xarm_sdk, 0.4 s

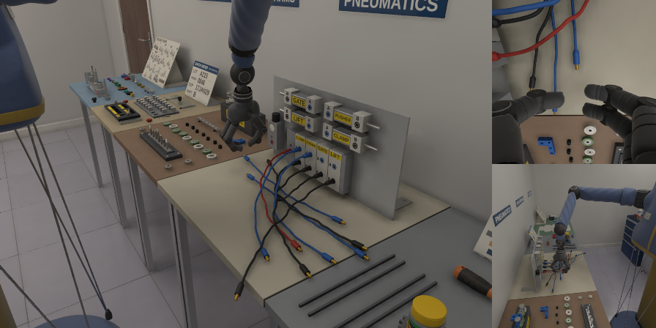R 742 -187 108, 7 11 -99, -98 18 -5, 26, tips 0 -25 159, 15 23 160, -15 23 160. Base. Camera 41 -1212 639, 51 74 -43, 82 -58 -3
arm.set_servo_cartesian([742.3, -187.0, 107.7, -177.2, 6.7, -100.0])
arm.set_gripper_position(144)
arm.move_thumb(0.0, -24.9, 158.5)
arm.move_index(15.2, 23.5, 159.7)
arm.move_middle(-15.2, 23.5, 160.2)
base.move(0.0, 0.0, 0.0)

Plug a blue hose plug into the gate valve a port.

arm.set_servo_cartesian([741.7, -182.2, 57.3, -179.4, 7.0, -83.3])
arm.set_gripper_position(146)
arm.move_thumb(0.0, -24.8, 158.5)
arm.move_index(15.2, 23.7, 159.8)
arm.move_middle(-15.2, 23.9, 159.7)
